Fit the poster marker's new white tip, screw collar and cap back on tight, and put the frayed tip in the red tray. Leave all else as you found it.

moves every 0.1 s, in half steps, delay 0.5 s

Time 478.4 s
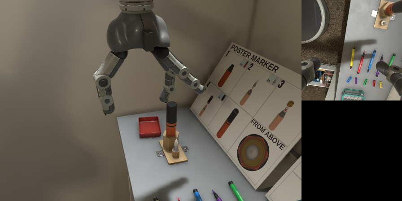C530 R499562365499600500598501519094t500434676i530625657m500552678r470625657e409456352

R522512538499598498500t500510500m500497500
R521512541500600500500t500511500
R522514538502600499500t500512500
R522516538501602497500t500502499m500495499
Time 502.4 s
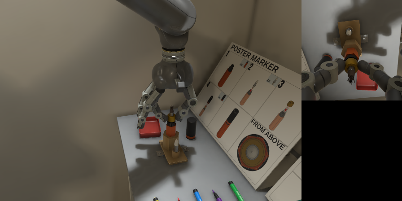C530 R518598402500600500400500492021t500476675i530594676m500521678r470594677e445484352

R500498500500604500500t500498500i500519490r500517491
R500500500500604500500i500520489m500502501r500517491e483494533
R500500500500604500500i500516489m500502501r500516490
R500500500498604501500t500499500i500512491r500515489
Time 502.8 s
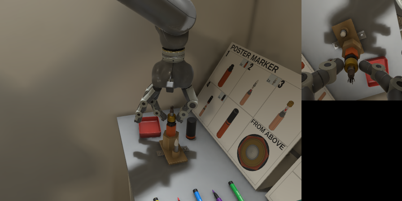C530 R518598403500600500408500539027t500473676i530595676m500524677r470594676e444484355

R502498499498606501500i500509492r500512491
R500500500500608500500i500507494r500508493
R500500500500610500500
R499500498500608500500i500505496r500502498
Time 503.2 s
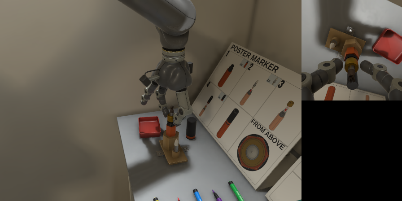C530 R518598403500600500456499590030t500472676i530613667m500526678r470610668e442483360

R500500500499608498500r500504496
R500500500500608500500i500504496
R500500500500608500500i500501499
R501500497500608500500
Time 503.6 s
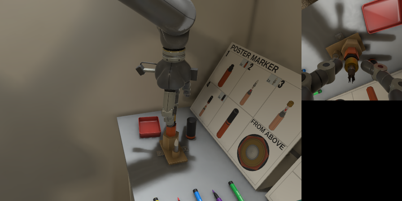C530 R518598403500600500546500589032t500471676i530621661m500527678r470622660e438482368

R499500498500608500500r500505496
R499500498500608500500
R500500500500608500500r500503497
R500500500500608500500
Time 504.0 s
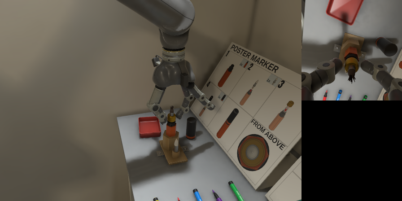C530 R518598403500600500597500524032t500471676i530625657m500527678r470622660e435483375

R500500500500608500500
R499500498500608500500e483516542
R499500498500610500500
R498500501498612501500
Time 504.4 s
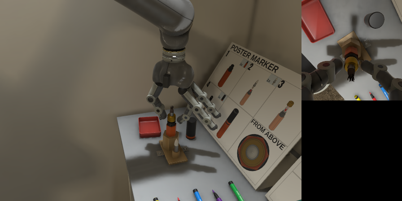C530 R518598402500600500583500444032t500471676i530625657m500527678r470625656e432485381

R498500501498614501500
R498500501499614498500
R500500500499614498500
R500500500500614500500
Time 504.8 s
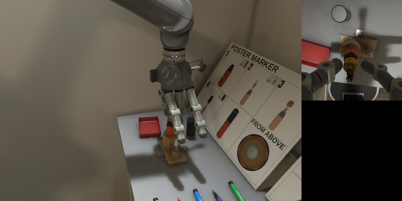C530 R518598402500600501512501401032t500471676i530625657m500527678r470625656e429488390

R500502500500614500500
R500502500500612500500
R500500500500612500500
R500500500500596500500t500504500m500495500
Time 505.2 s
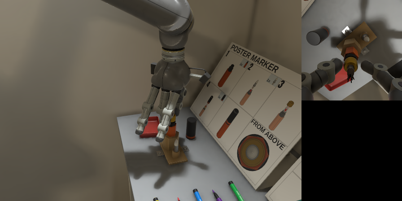C530 R518598402500600500431500428032t500471676i530625657m500527678r470625656e425494398

R500500500500554500500
R500500500500518500500t500504500m500495500
Rt500504500m500495500
Rt500504500m500496500
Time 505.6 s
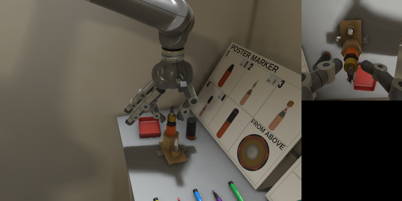C530 R518598402500600500400500508032t500471676i530625657m500527678r470625656e423502406

Rt500502500m500496499r500499501
Rt500513495i500496503m500478491r500495504
R500502500500482500500t500523490i500493506m500464481r500493506
R500500500500440500500t500525489i500493506m500462480r500493506
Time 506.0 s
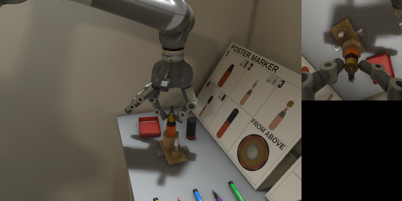C530 R518598403500600500406500533023t500475676i530625657m500521678r470625656e422504408

R499498498500404500500i500492506m500464481r500492506
R499498498500388500500t500525489i500492506r500492506
R499498498500386500500i500492506r500492506
R500498500500386500500t500524490i500492505m500465482r500492505
R500498500500386500500i500492505r500492505
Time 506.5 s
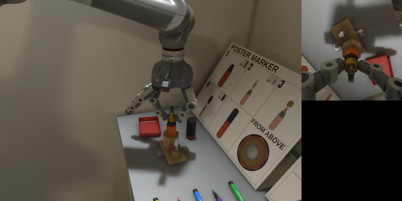C530 R518598403500600500404500527018t500477675i530622660m500519677r470621660e422504408

R501498497500386500500i500492505r500492505
R501498497500386500500i500492505r500492505
R500498500500386500500i500492504r500492505
R500498500500386500500i500495502r500494503
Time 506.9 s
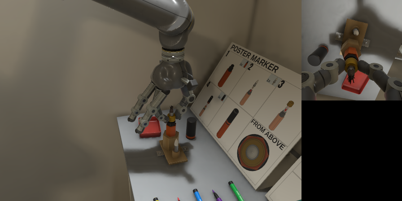C530 R518598402500600500420500440018t500477675i530612667m500518677r470612667e425494398

R500498500500388500500i500497501m500465483
R502498499500390500500i500496501r500499500
R500498500501392502500t500523490r500498500
R500500500501392502500e512492471
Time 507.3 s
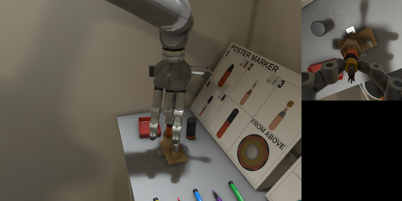C530 R518598402500600500496500400018t500478675i530602673m500518677r470602673e429488390

R500500500500392500500t500522491m500466483r500497501
R500498500500392500500t500521491m500467484
R500498500500392500500
R500500500501390502500
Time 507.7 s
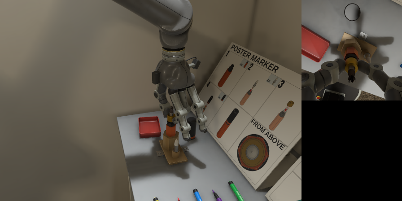C530 R518598402500600500574500433018t500478675i530596675m500519678r470597675e432484382

R498500501501390502500m500468484
R500498500500392500500
R500498500500392500500
R499498498500392500500
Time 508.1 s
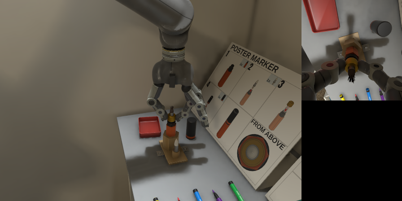C530 R518598403500600500599500510018t500478675i530594676m500519678r470595676e435483375

R499500498500392500500
R500500500500394500500
R500500500498396501500
R499498498498396501500
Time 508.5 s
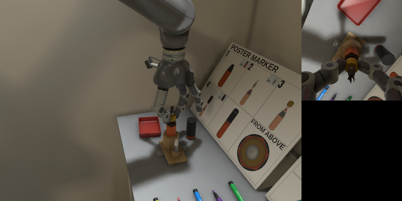C530 R518598403500600500558500581018t500478675i530594676m500519678r470594676e438482368

R497498499500396500500
R499500498500396500500
R499500498500396500500t500519492m500470486
R500500500500396500500t500515494i500500501m500476490
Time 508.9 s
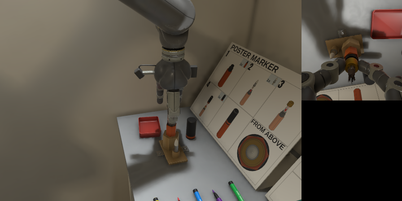C530 R518598403500600500479500598018t500478675i530594676m500519677r470594676e441482362

R499500498500400500500t500511496m500482493
R500498500500430500500t500505499i500499500m500492498
R500498500500470500500t500499500i500499500m500501500
Rt500499500m500501500
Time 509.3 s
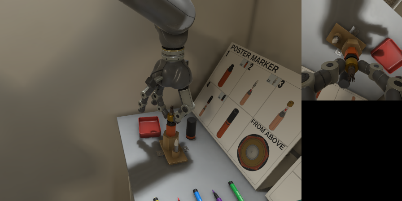C530 R518598403500600500415500552018t500478675i530594676m500519677r470594676e444483355

R498500501500508500500t500498499m500502499
R498500501500542500500t500497499m500503499
R500500500500580500500t500495500i500513493m500506500r500513494
R500500500500600500500t500495500i500517491r500517491
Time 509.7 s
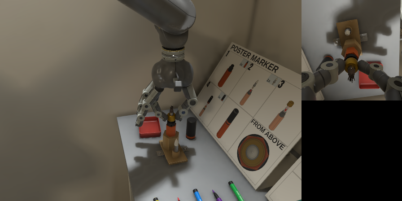C530 R518598402500600500400500493020t500477676i530594677m500520678r470594676e445484352

R501498502500604500500t500497501i500522488r500517490e485492532
R500498500500604500500i500518488r500516489
R501500502500604500500i500513490r500515489
R502500499500604500500i500506495
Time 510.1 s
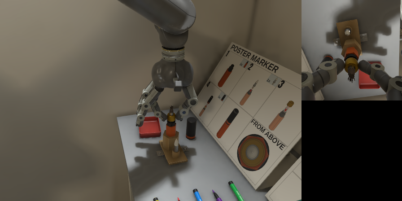C530 R517598402500600500401500514025t500474675i530594676m500523677r470594676e444483354

R502498499500606500500i500507494r500506495
R500498500500608500500
R500500500500608500500r500501498
R500500500500608500500r500501499
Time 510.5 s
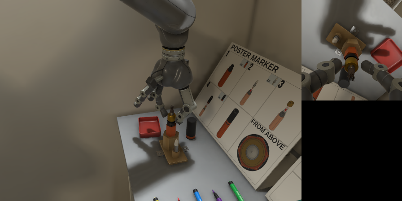C530 R518597403500600500434500575033t500470676i530617664m500527678r470612666e442482359

R500498500500608500500i500502498
R500498500500608500500
R499500498500608500500i500502498
R499500498500608500500i500503497
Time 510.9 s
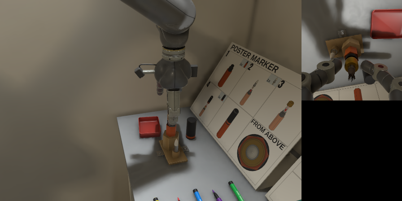C530 R518597403500600500521500598033t500470676i530622659m500527678r470623658e439482366

R500500500500608500500
R500500500500608500500
R499500498500608500500e486512538
R499500498500608500500
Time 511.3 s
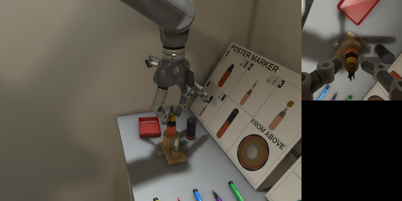C530 R518597403500600500581500559033t500470676i530623659m500527678r470625657e436482371

R500500500500608500500
R500500500500608500500
R499500498500608500500
R498498501500612500500
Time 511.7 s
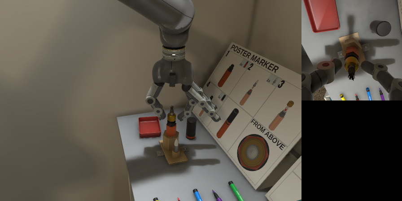C530 R518597402500600500595500468033t500470676i530622659m500527678r470624657e432484380

R500500500500614500500
R500500500498612501500
R500500500498612501500
R498500501500614500500
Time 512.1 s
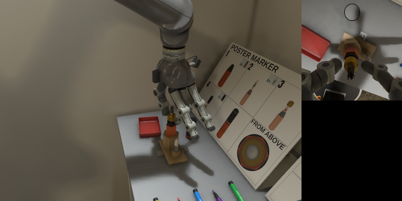C530 R518597402500600500539500408033t500470676i530622659m500527678r470624657e429487388

R498500501500614500500
R500500500500614500500
R500500500500614500500
R500500500498614501500
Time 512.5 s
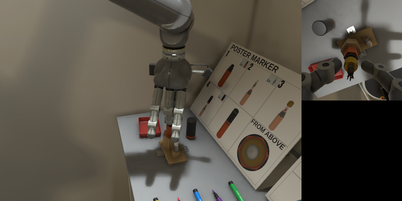C530 R518597402500600500454500411033t500470676i530622659m500527678r470624657e426492396

R500500500498588501500t500505500i500502498m500495500
R500500500500544500500
R500500500500514500500t500505500
Rt500505500m500495500
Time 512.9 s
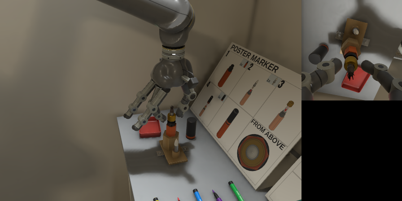C530 R518597402500600501402500480033t500470676i530622659m500527678r470624657e423499404

Rt500505500m500495500
Rt500504499m500495499
Rt500514495i500500499m500478491r500495504
R499500498500474500500t500523489i500496503m500464481r500493506
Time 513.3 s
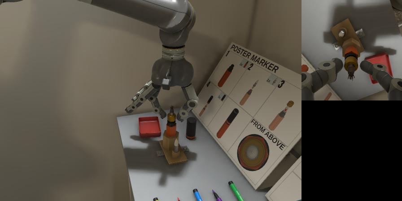C530 R518597403500600500405500532028t500473676i530622660m500524678r470624657e422503407

R499500498500428500500i500493506r500493506
R499498498500400500500t500523490i500494505m500468484r500492506
R499498498500392500500t500522491i500495503r500492506e508466473
R500498500500388500500i500496503m500466484r500492506
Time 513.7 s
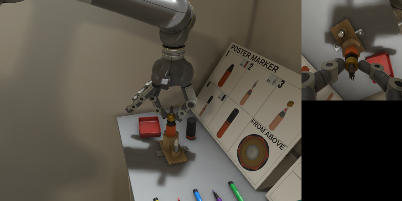C530 R518597403500600500406500533021t500477676i530621660m500521678r470624657e422503407

R502498499500386500500i500497502r500492505
R501498497502386499500m500467484r500492505
R499498498502388499500r500492505
R500498500500390500500t500521491i500499500m500468484r500492505
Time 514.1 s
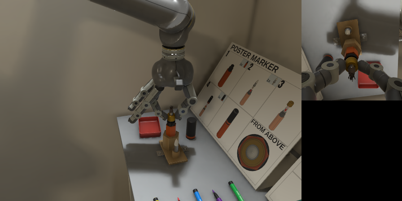C530 R518597402500600500403500477017t500478675i530613667m500519677r470616664e424497402

R500498500500392500500
R500500500500392500500i500497502m500468485r500496502
R500498500500390500500i500495503
R502498499501390502500
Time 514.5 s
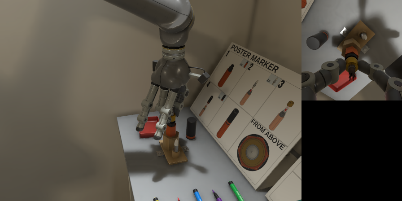C530 R518597402500600500447500415017t500478675i530608670m500519677r470607670e426491396

R502498499501392502500i500498501r500498500
R500498500500392500500i500498501r500498501
R500498500500390500500
R500498500501390502500i500498501r500497501
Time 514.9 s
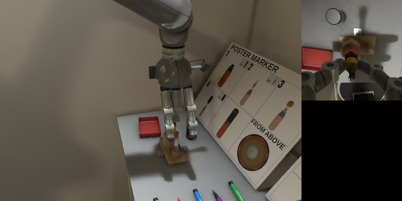C530 R518597402500600500538499408017t500478675i530607671m500519677r470599675e430485386

R500500500501392502500
R500500500500392500500
R498498501500390500500t500521492i500498501
R498498501500390500500e511498474
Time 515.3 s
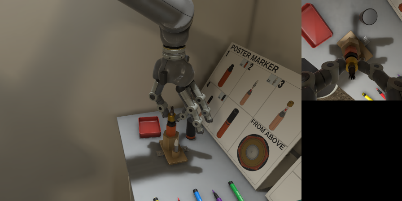C530 R518597402500600500595500468017t500478675i530602673m500519677r470597675e433483378

R500500500501392502500
R499500498501392502500
R499500498500392500500t500520492i500499500m500470486
R500498500500394500500t500519492
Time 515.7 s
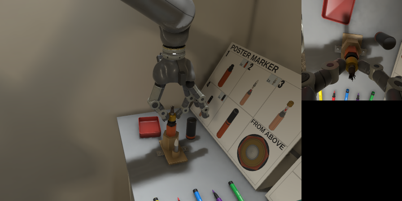C530 R518597403500600500587500550017t500478675i530601674m500519677r470594676e436481371

R500500500500394500500i500499500m500471487
R499500498500396500500i500497501
R497498499500396500500
R500500500500396500500
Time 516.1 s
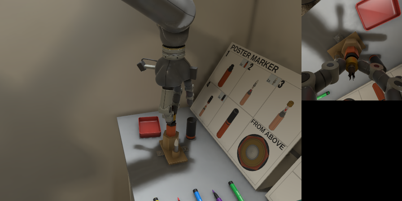C530 R518597403500600500530500595017t500478675i530600675m500519677r470594676e438481366

R500500500500396500500t500518493i500498501m500472487
R499500498500394500500
R499500498500396500500
R500492500500428500500
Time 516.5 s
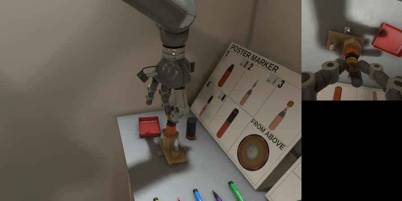C530 R518597403500600500442500581018t500478675i530597675m500519678r470594676e442482358

R500480500500472500500
R498480501
hold
R500500500
